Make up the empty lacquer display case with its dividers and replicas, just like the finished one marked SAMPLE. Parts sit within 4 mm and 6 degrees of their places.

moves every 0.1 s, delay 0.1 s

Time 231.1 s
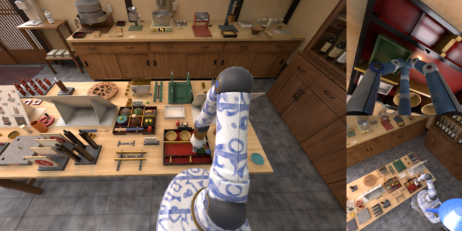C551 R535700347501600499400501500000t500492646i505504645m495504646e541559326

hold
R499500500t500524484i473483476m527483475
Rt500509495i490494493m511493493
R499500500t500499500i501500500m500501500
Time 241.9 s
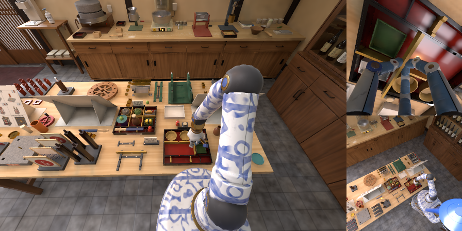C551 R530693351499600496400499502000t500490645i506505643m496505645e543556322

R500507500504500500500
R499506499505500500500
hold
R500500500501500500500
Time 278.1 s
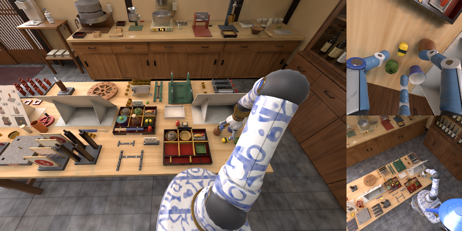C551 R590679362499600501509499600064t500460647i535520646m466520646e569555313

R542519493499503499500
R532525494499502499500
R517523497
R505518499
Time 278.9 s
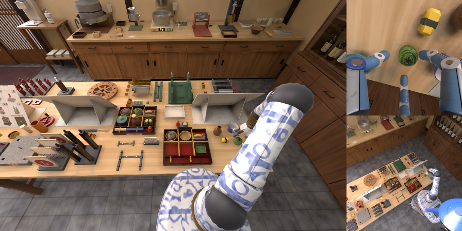C551 R607692359500600500513500599064t500460647i535520646m466520646e578565317

hold
R500503503
R500508506
R500512506
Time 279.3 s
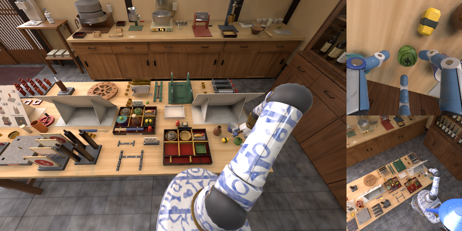C551 R607693361500600500513500599064t500460647i535520646m466520646e579567318

R500514504
R500514502
R500511501
R500506500
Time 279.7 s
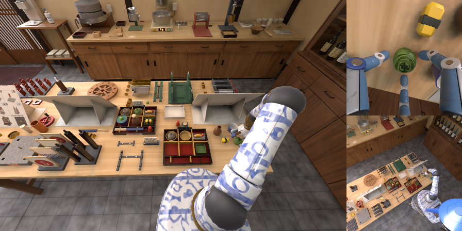C551 R607699362500600499513501599064t500460647i535520646m466520646e580571321

hold
hold
Rt500503500i498499500m502499500
Rt500508500i493496500m507496500
Rt500512500i490494500m510494500
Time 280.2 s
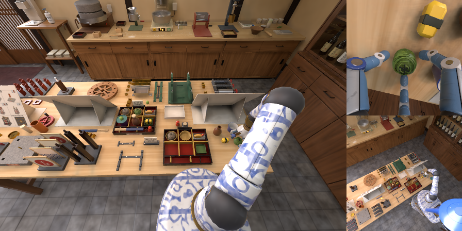C551 R607700362500600500513500599062t500461647i534519646m466519646e580572321

Rt500512500i490494500m510494500
Rt500501500i499500500m501500500
Rt500503498i495498498m504498498
Rt500507497i491495496m509495496
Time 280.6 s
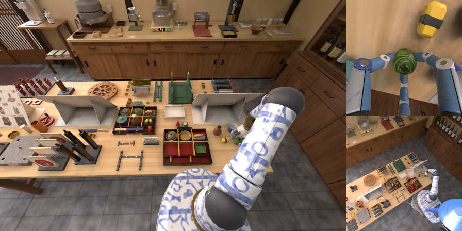C551 R607700362500600500513500599046t500470647i527516647m473516646e580572321

Rt500509497i489494496m511494496
Rm510494497
Ri490494497
hold
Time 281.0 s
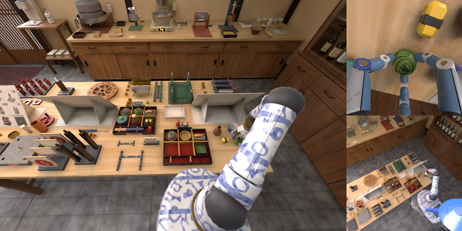C551 R607700362500600500513500599043t500471646i526515646m474515646e580572321

hold
R500490500
R500479500
R500465500
R496454500500501500500
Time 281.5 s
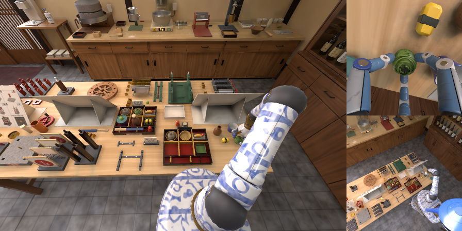C551 R607693362500600500513500599043t500471646i526515646m474515646e578566317

R478455502500505501500
R458463504500509501500
R446475506500511500500
R439486506499513500500
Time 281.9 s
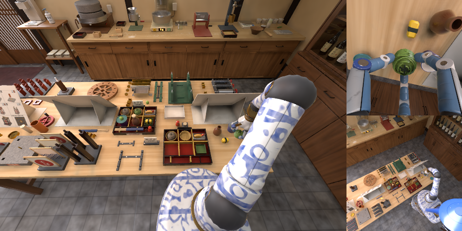C551 R595675363500600501523499597043t500471646i526515646m474515646e564553313

R437494507499513501500
R437498507500513501500
R436499507500514500500
R436499507500514500500
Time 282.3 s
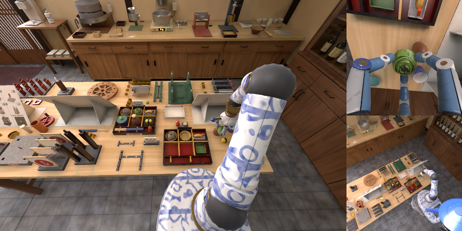C551 R567673366500600500542500591043t500471646i526515646m474515646e548549314

R437501507500513501500
R439503506500513501500
R441506506500513500500
R444511506500512500500
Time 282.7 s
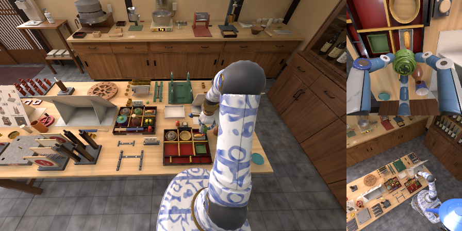C551 R539674368500600500560500580043t500471646i526515646m474515646e533550316

R453520506500509501500
R463526505500507501500
R480526502501504501500
R494521500
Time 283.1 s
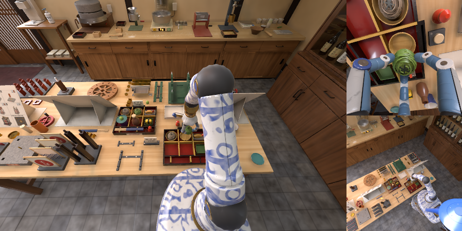C551 R520683371500600499570500571043t500471646i526515646m474515646e523557322

R500511500
R500503500500500500500
hold
hold
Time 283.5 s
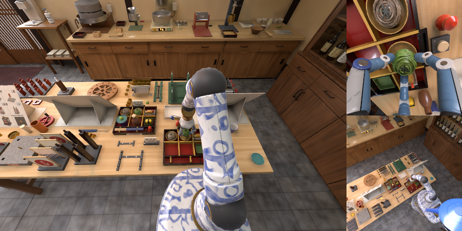C551 R519688370500600500571500571043t500471646i526515646m474515646e523558324

hold
R501504498t500507498i491493497
R500508495
R500511496
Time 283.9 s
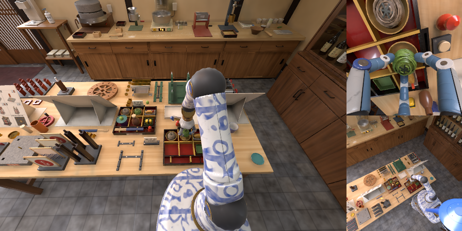C551 R519690369500600500571500571043t500470646i527515646m474515646e523559324

R500513499
R500511500
R500508500
hold
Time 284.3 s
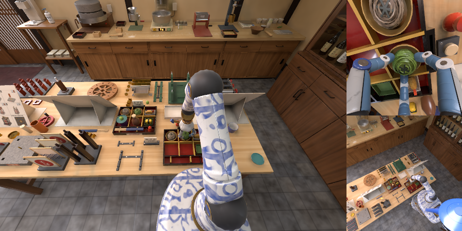C551 R519695369500600500571500571043t500470646i527514646m474515646e522562327

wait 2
R500500500t500506498i493496497m507496497
Rt500502499i497499499m502499499
Rt500499500i501500500m499500500
Rt500499500i501500500m499501500
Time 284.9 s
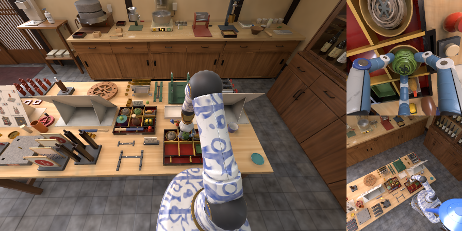C551 R519695369500600500571500571045t500470646i527515646m473515646e522562327

Rt500498500i502501500m499501500
Rt500497500i503501500m498501500
Rt500496500i504502500m497502500
Rt500495500m497502500
Rt500495501i504502501m497502501
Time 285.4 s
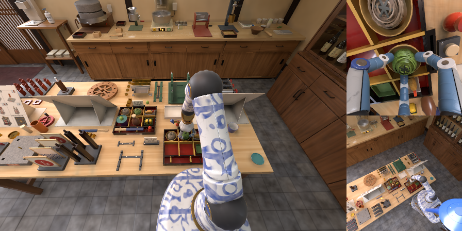C551 R519695369500600500571500571048t500468646i529515646m472516646e522562327

Rt500495501i504503501m497502501
Rt500495501i504503501m496502500
Rt500494501i505503501m496502500
Rm496502501
Rt500494502
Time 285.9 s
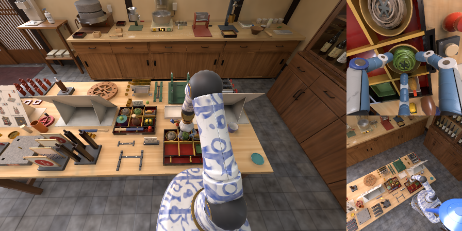C551 R519695369500600500571500571052t500467645i530515646m469518646e522562327

R500500499t500494502i505504502
R500493499
R500485500t500499501m502499500
R500482500t500502499i499500500
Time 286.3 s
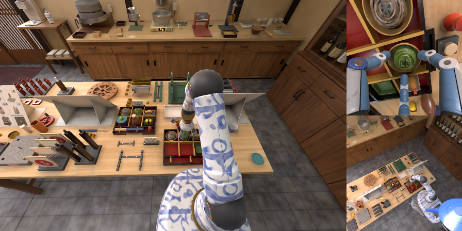C551 R519691369500600500571500571060t500462647i534519647m468518647e522560325

R500482500t500503499i497499499
R500489500
hold
hold
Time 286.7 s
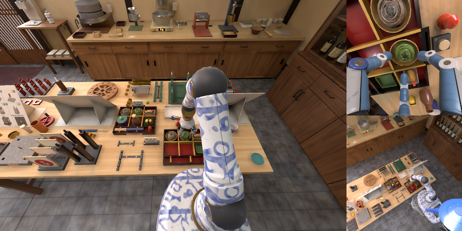C551 R519686369500600500571500571055t500464647i532518647m469518646e523557322

R500500501500495500500
R500499500500490500500
R500499500500483500500
R500499500500476500500
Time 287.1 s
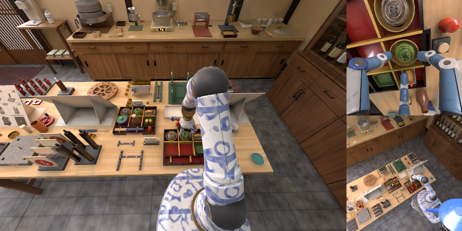C551 R519686369500600500559500581055t500464647i531518646m469518646e524557322

R499498500500471500500
R499498499500470500500
R500498499500471500500
R500498500500474500500
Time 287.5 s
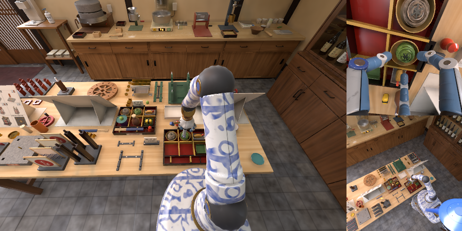C551 R519685369500600500518500598055t500464647i531518646m470518646e528556322

R500499500499481500500
R500500500499487500500
hold
hold
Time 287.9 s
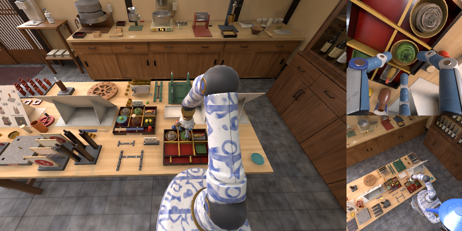C551 R519685369500600500496500600055t500464647i531518646m470518646e530556323

R500499500500500500500
hold
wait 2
R500506500
R499512501
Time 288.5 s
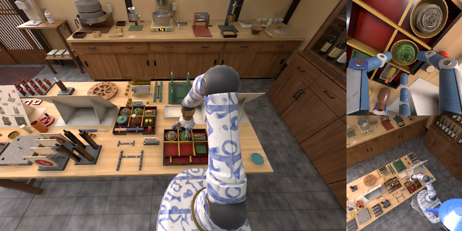C551 R519686369500600500496500600055t500464647i531518646m470518646e530557323

R499516502
R500517501
R500513500
R501508500501499500500
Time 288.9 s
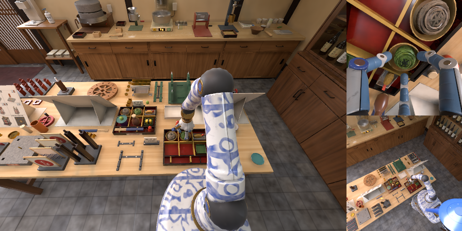C551 R518693370500600500496500600055t500464647i531518646m470518646e529561327

R502504499
R503501498
R503500498
R504500498
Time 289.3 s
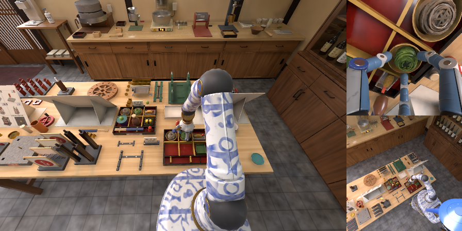C551 R519694369500600500495500600055t500464647i531518646m470518646e530561328

R504500498
R503500499
hold
hold
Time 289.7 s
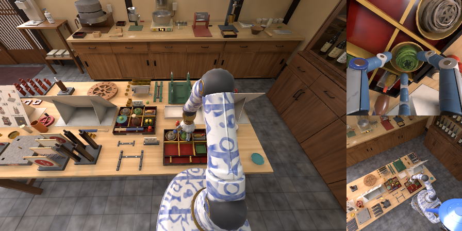C551 R521694369500600500495500600055t500464647i531518646m470518646e530561327

hold
R498497501
R496493502
R496487502
R498483501500501500500
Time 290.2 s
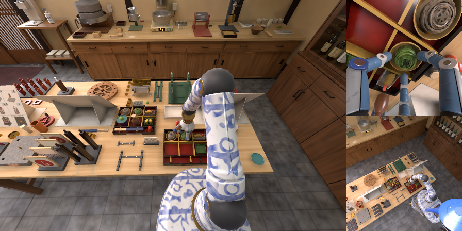C551 R519691369500600500495500600055t500464647i531518646m470518646e530560326

R499483500
R500487500
R500493500
R500498500
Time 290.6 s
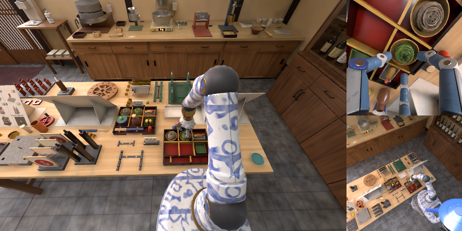C551 R519686369500600500496500600055t500464647i531518646m470518646e530556323

hold
hold
R501493500t500503500i498499500m502499500
R505485501500499500500t500505500i496498500m504498500
R518482502500496500500t500505500i496498500m504498500
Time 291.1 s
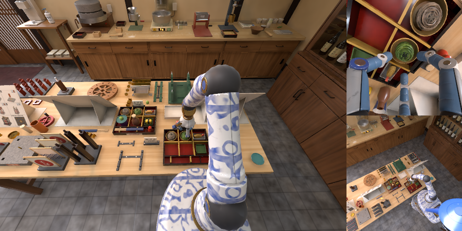C551 R520682370500600501496499600051t500467647i530517646m471517646e531554321

R533484504499494500500t500504500i496498500m504498500
R546488506499492500500t500502500i498499500m502499500
R553493508500491500500t500505498i494496498m506496498
R556497508500490500500t500501500i499500500m500499500
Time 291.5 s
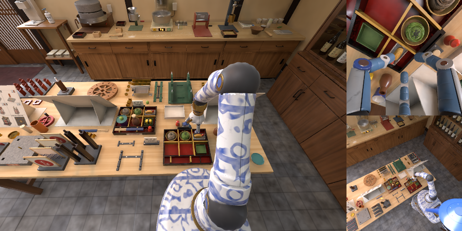C551 R539677372500600500484500599041t500472646i526515646m475514646e543552319

R556499508500490500500t500503499i496498499m504498499
R555501508500490500500t500498501i501501501m498501501
R553503507500491500500i501500501
R547504507500492500500
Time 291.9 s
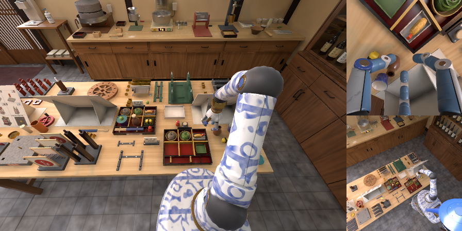C551 R563677376499600500469500595040t500472646i524514646m476514646e557556319

R541506506500493499500
R527509503500495499500
R514511502
R505507501
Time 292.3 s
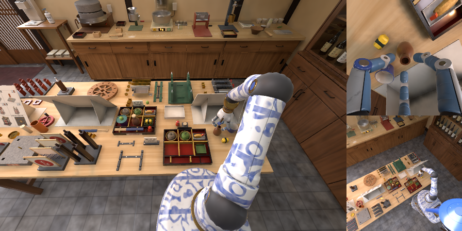C551 R576681378499600500462500592041t500471646i525514647m475514646e565561321

R501502500
hold
hold
R499506502500499500500
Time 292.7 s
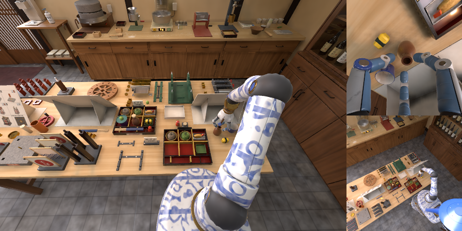C551 R576682378500600500462500592041t500471646i525514647m475514646e565561321

R498512504
R498514504
R499513502
R500507500
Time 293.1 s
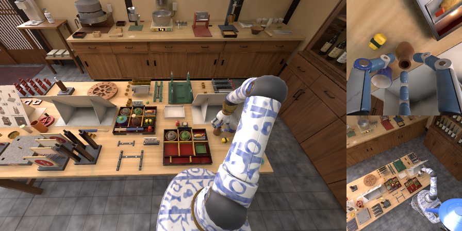C551 R576687379500600500461500592041t500471646i525514647m475514646e565565324

hold
R500500500
Rt500502500i497499500m502499500
Rt500508500i493496500m507496500
Rt500512500i489494500m510494500
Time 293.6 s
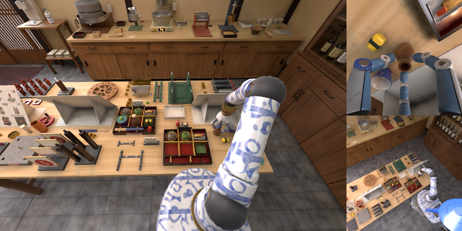C551 R576688379500600500461500592039t500472646i524514647m476514647e565565325

Rt500512500i489494500m510494500
Rt500506500i495497500m506497500
Rt500503498i494496496m505497497
Rt500508495i488492492m512493493
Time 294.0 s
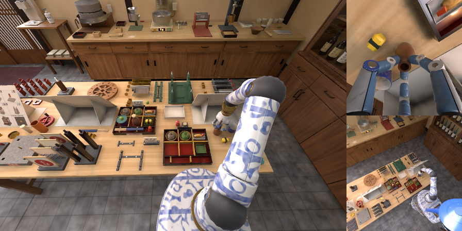C551 R576688379500600500461500592022t500482648i517510648m483510648e565565325

Rt500513492i482489488m517490489
Rt500513493i484491490m516491490
Rm516492491
hold
